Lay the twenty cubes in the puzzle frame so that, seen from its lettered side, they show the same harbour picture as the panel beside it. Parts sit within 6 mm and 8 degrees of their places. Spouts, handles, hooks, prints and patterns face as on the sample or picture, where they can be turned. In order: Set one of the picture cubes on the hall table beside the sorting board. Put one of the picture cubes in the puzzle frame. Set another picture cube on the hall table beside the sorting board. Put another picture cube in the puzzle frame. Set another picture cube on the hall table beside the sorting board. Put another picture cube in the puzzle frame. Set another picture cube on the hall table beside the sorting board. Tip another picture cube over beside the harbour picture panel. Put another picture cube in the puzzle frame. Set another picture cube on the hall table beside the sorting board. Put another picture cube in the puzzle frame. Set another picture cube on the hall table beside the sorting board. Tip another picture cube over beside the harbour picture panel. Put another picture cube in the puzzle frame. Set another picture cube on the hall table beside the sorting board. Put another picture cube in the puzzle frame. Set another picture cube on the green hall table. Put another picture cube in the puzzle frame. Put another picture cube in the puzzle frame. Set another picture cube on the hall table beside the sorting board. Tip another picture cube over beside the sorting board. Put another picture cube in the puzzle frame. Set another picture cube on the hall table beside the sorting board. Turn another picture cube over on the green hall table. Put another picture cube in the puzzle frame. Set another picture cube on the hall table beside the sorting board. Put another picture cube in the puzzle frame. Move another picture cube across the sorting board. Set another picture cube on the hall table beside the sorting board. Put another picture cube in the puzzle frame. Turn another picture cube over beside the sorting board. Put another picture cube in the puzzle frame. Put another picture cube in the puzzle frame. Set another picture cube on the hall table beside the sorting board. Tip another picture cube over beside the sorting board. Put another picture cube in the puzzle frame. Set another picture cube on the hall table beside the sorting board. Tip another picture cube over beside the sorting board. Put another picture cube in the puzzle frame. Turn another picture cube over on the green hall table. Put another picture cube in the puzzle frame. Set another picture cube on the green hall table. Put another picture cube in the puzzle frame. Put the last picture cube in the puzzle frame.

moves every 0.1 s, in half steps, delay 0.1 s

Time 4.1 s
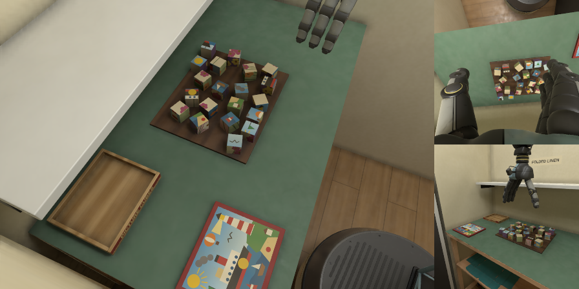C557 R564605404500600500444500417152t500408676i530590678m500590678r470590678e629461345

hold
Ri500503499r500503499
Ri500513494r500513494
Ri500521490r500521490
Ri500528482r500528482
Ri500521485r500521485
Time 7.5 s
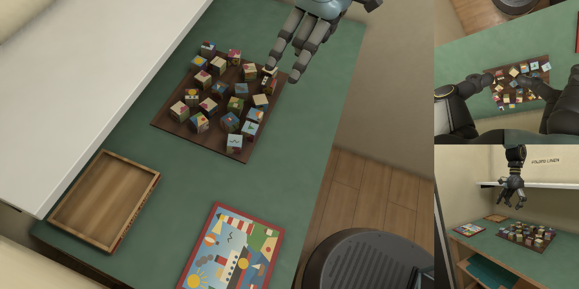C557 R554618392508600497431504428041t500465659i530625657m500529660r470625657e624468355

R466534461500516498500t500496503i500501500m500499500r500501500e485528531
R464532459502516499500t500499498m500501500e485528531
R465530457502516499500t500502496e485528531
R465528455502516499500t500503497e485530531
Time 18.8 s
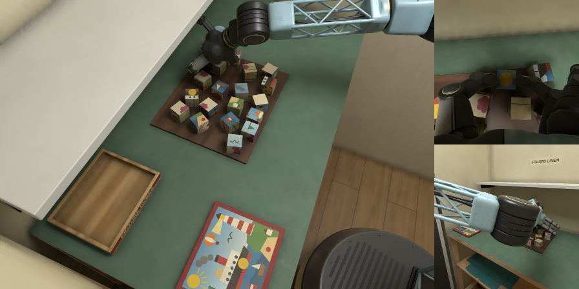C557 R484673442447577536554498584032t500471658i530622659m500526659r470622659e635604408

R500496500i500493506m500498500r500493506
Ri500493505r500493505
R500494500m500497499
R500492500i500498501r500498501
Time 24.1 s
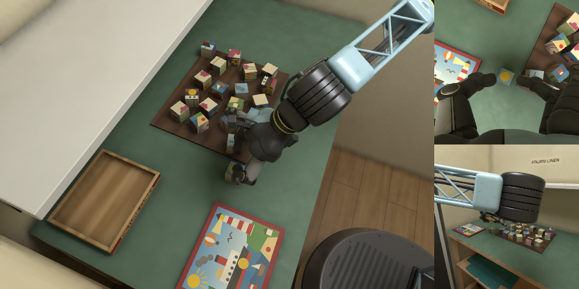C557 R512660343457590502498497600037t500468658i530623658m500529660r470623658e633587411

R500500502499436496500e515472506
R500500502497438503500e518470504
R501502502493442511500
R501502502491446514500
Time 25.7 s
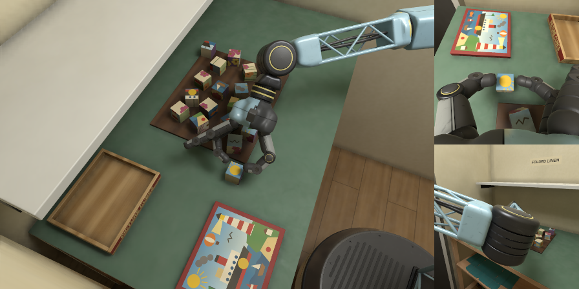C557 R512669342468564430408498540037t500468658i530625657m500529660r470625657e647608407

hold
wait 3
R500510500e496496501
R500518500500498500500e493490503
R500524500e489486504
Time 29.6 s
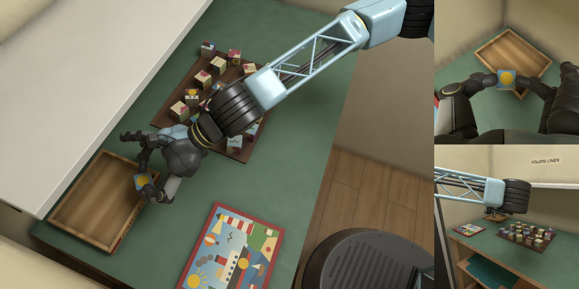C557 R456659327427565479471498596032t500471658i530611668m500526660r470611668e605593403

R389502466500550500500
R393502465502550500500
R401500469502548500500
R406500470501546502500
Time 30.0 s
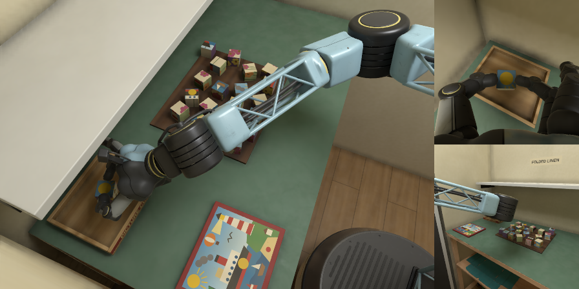C557 R434659321424565504503499600032t500471658i530611668m500526660r470611668e585609387

R406502470502542500500
R413502469502540500500
R426500475502534500500
R443500481502528500500
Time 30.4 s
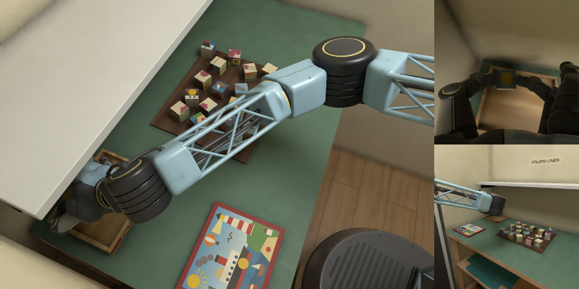C557 R416659316428565525531498595032t500471658i530611668m500526660r470611668e563611368

R469500491500516500500
hold
R502502500
R502502500502500500500
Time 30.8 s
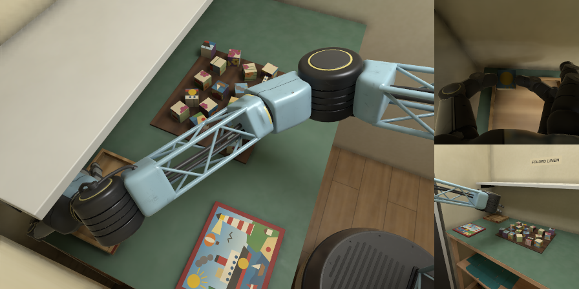C557 R410659314431565532540498592032t500471658i530611668m500526660r470611668e554610358

R500502498
hold
hold
hold
R501504496500502500500
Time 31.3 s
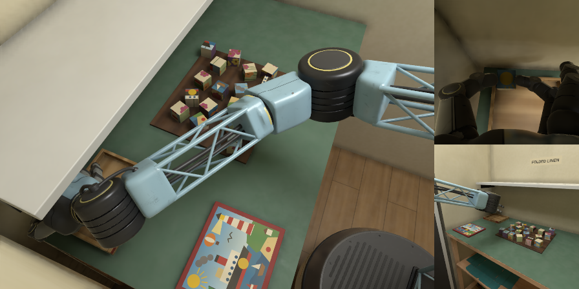C557 R411660314431564532540498592032t500471658i530611668m500526660r470611668e554610358

R502508492
R502516492500502500500
R500524498
R498534500
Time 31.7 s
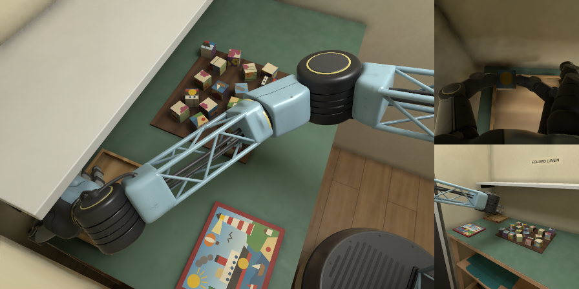C557 R411662313431564533541498591032t500471658i530611668m500526660r470611668e553611357

R496538499
R497538497e494506490
R494534499
R492522500
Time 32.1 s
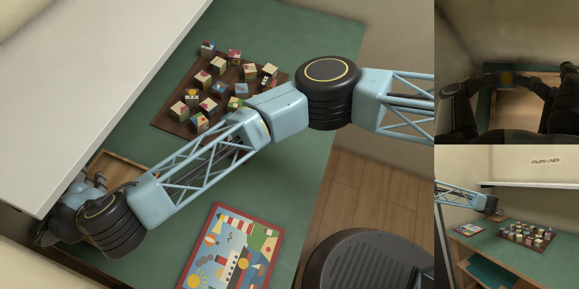C557 R410669313431564533542497591032t500471658i530611668m500526660r470611668e553613355

R492512500
R494502499
hold
hold
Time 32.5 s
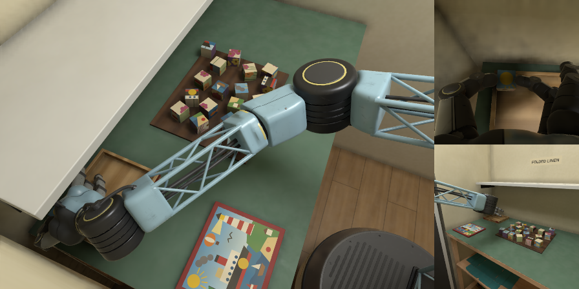C557 R408672313431564533541497591032t500471658i530611668m500526660r470611668e552613353

hold
hold
Rt500501500m500498499
Rt500499500m500499500
Rm500501500
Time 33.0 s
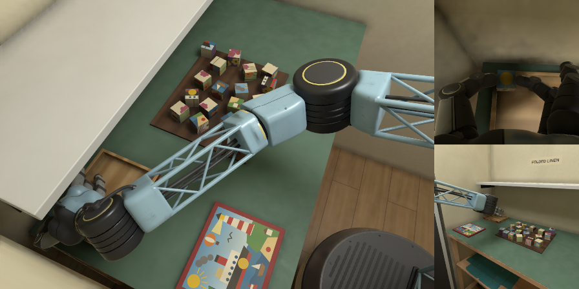C557 R408672313431564533541498591032t500471658i530611668m500526660r470611668e552613353

R500498500
R500484500t500498500m500502500
R506468499499500498500t500497500i500503498m500503500r500503498
R532452503496494491500i500508494m500503500r500508494
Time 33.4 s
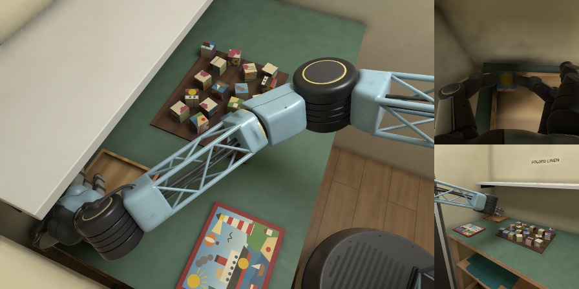C557 R408670313431564533541498591034t500470658i530611668m500527660r470611668e552613353

R562450506493486484500i500511492r500511492
R596462510491478475500i500510492r500510492e553478580
R617482509489474467500i500507494r500507494e566482585
R627494509488472462500e566482579
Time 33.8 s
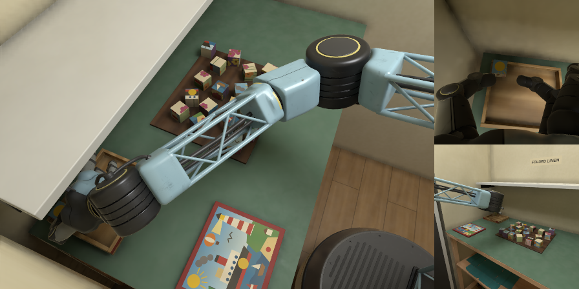C557 R423662314437574523532497595038t500468658i530621660m500530660r470621660e558607364

R629496509491472461500e563476572
R631498512493470461500e559472565
R630498516495468462500e556472558
R627496529498464463500e561472557
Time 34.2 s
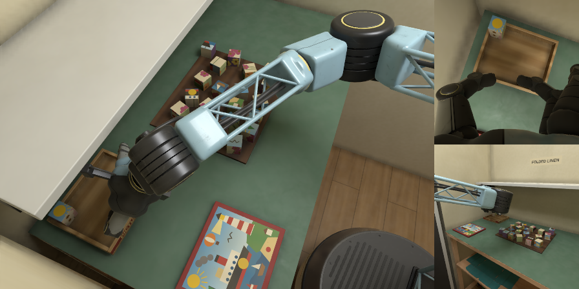C557 R449661315453588508512497599039t500468658i530624657m500530660r470624657e571604379

R622496543500460465500i500501500r500501500e567474557
R615496562501454469500e575470558
R610496573502452474500e581470558
R604496584505448477500e582468554
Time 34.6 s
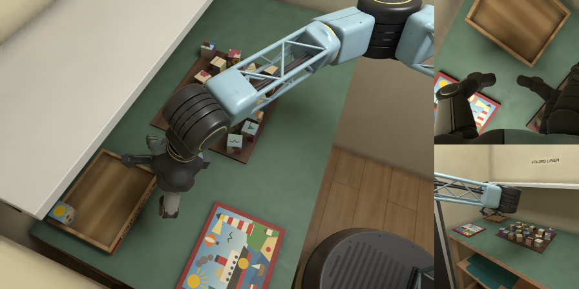C557 R473661325471596499482496598039t500467658i530625657m500530660r470625657e585598391

R599496587507448479500e583466550
R596496592508446481500e586466547
R595496596508446483500e583470540
R592496597509446486500e584468536
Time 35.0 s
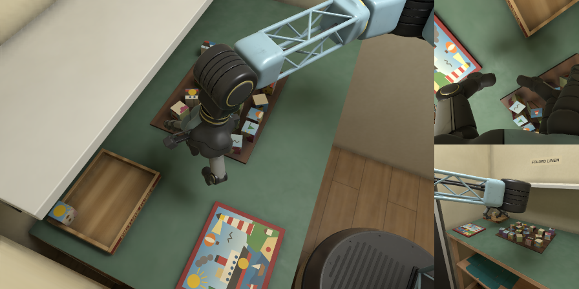C557 R492660342484599496448495585039t500467658i530625657m500530660r470625657e602592402

R591496595509446488500e583466532
R591496595511446488500e587460531
R589498595511448488500e586462526
R581514585512454491500e574478517
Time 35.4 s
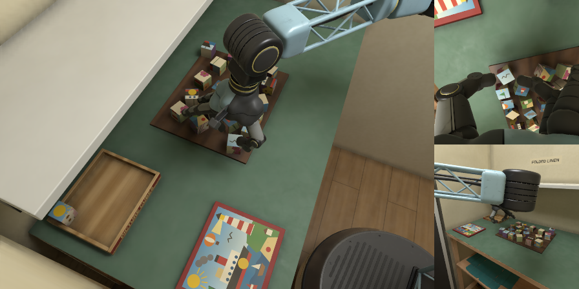C557 R511659361492600498420495560039t500467658i530625657m500530660r470625657e620586408

R568532569510462492500e567490513
R540546542507476496500e536510504
R514546518
R500530500
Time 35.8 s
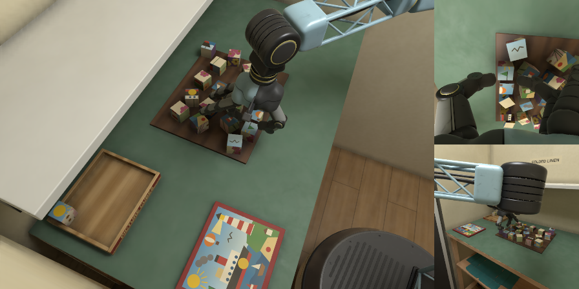C557 R522665373496600502408495539039t500467658i530625657m500530660r470625657e633584411

hold
R500500500
hold
hold
hold
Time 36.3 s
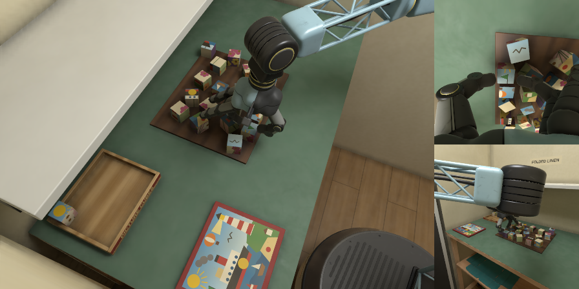C557 R522668373496600502408496540039t500467658i530625657m500530660r470625657e633585411

hold
R499508498501500504500
R497516495501500506500
R499520496501500506500
R500520498t500502500m500498500
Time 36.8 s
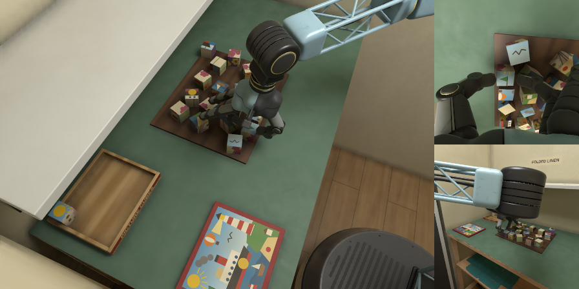C557 R522670373493600503408493540039t500467658i530625657m500530660r470625657e634586411

R500516500t500506500m500495500
R500508500
Rm500496500
R500500500t500500499i500499501m500498499r500499501
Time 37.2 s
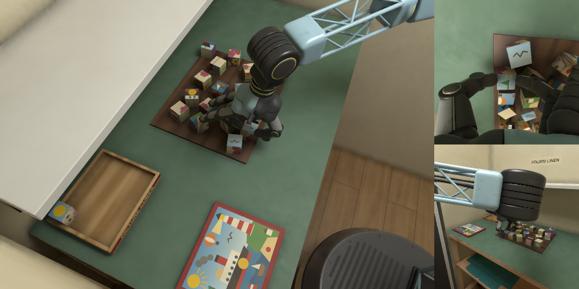C557 R522673372493600503409492540033t500471658i530625657m500527661r470625657e634588411

R500502500i500495505m500497498r500495505
Ri500493506r500493506
Ri500494505r500494505
hold
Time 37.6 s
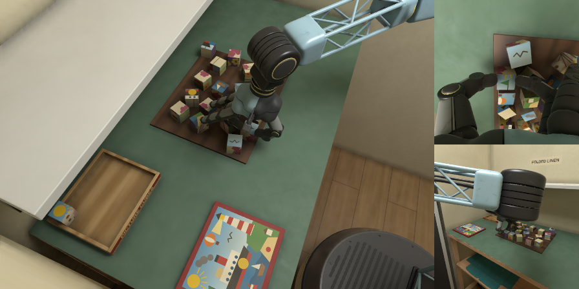C557 R522673373492600503409492540033t500470658i530619662m500526660r470619662e634588411

hold
R500498500i500502498r500502498
R500496500e500502500
R500494500e500502500
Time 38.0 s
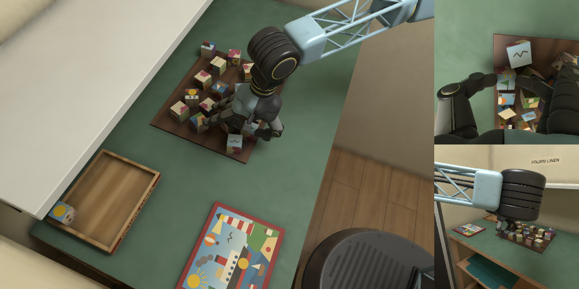C557 R522673373493600503409492540032t500470657i530614666m500526660r470614666e634588411

R500492500t500502500i500504497m500498500r500504497e500502500
R500482500e500494500
R500468500m500498500e500482502
R500440498m500497499e499466504
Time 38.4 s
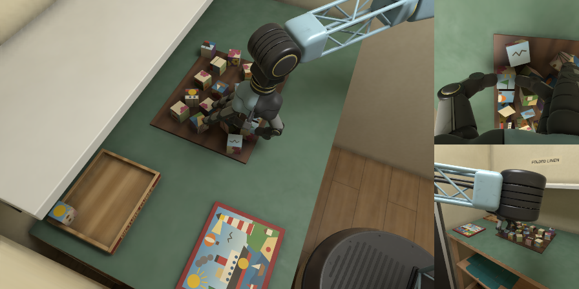C557 R522670372492600503409492540032t500471658i530614666m500526660r470614666e635588411

R504422491500496498500t500502499e503454507
R522434460500474498500e507460506
R542468424499452496500e509476504
R556504400499438494500i500501499r500501499e502496500
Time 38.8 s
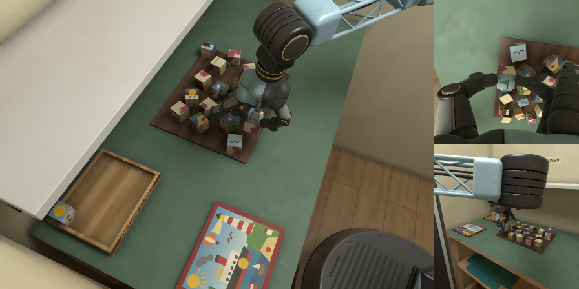C557 R524658368493600502405492529032t500471658i530615665m500526660r470615665e635580412

R556524400499438494500e496502499
R543556422499452496500e493526496
R525576453499470498500e491540494
R511574478499486498500e493542494
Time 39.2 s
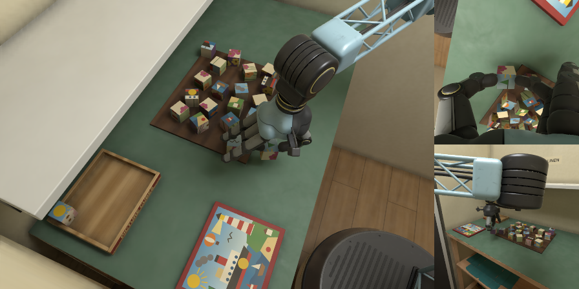C557 R534664350495600500400495493032t500471658i530613667m500526660r470613667e635581412

R504554493e497532495
R500532498
R502518500
hold
